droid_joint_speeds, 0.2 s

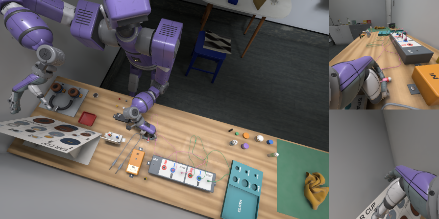R joints 4 133 32 135 -129 70 -13, 529 -230 388, 73 27 -63, 44 -89 12, 96, tips 15 -12 123, 21 106 124, 4 106 125, -13 107 122. L joints 27 -3 -20 109 -49 -103 116, 447 200 -4, 48 9 -87, 19 -98 1, 1, tips 18 -34 106, 18 -57 108, 7 -44 68, -10 -40 61. Torso joints 431. Base. Camera 615 303 961, -38 -6 -92, -27 96 5

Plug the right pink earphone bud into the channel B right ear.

[0.00, 0.00, 0.00, 0.00, 0.00, 0.00, 0.00, 0.00, 0.000, 0.000, 0.000, 0.000, 0.000, 0.000, 0.000, 0.000, 0.000, 0.000, 0.000, 0.000, 0.00, 0.00, 0.00, 0.00, 0.00, 0.00, 0.00, 1.00, 0.000, 0.000, 0.000, 0.000, 0.000, 0.000, 0.000, 0.000, -0.011, 0.000, -0.005, -0.014, 0.000, 0.000, 0.000, 0.00]
